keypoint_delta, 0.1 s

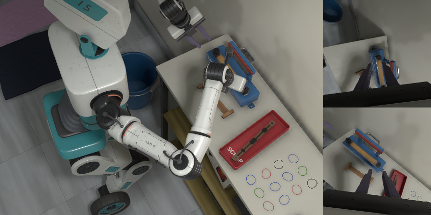R 259 1444 880, 37 86 34, 85 -16 -51, 36. L 146 1446 1083, 48 87 12, 77 -49 41, 36. Base. Camera 1620, -1 88 48, 100 1 0

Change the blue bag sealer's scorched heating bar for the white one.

done
